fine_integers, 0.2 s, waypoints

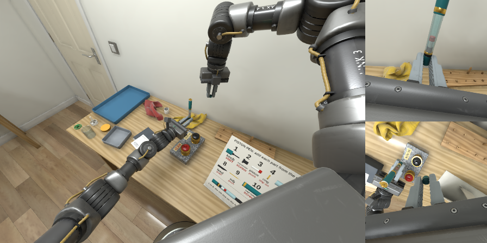R 571 -327 355, 0 0 -100, -29 -96 0, 14. L 598 -237 193, 43 -90 0, -90 -43 0, 12. Base. Head -20 48. Camera 124 -27 748, 63 -23 -74, -34 -94 0
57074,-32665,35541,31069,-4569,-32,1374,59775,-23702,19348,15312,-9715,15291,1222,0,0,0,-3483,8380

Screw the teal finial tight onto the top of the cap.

58230,-28841,36602,31337,-1974,-27,0,59797,-23707,19373,15316,-9713,15290,34,8,0,-1,-3479,8379
